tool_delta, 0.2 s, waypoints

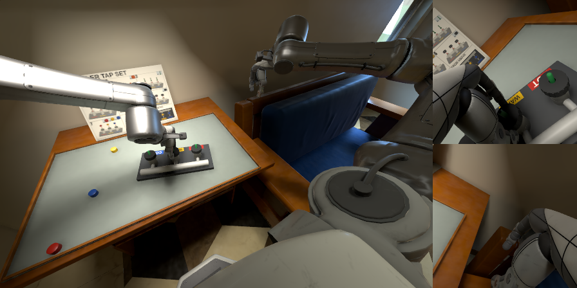R 168 275 601, 0 100 0, -24 0 97, 29, tips 14 20 134, 17 82 135, 7 47 80, -11 43 71. L -171 420 388, 0 100 0, 11 0 -99, 25, tips 14 -21 134, 16 -77 135, 7 -47 74, -11 -44 65. Base. Camera 503, 0 70 71, 100 0 0

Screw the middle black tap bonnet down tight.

R498500500t500499500i500500500m500500500r500500499 L501500500500500460503t499503500i500497500m500500500r500500500 B500500500
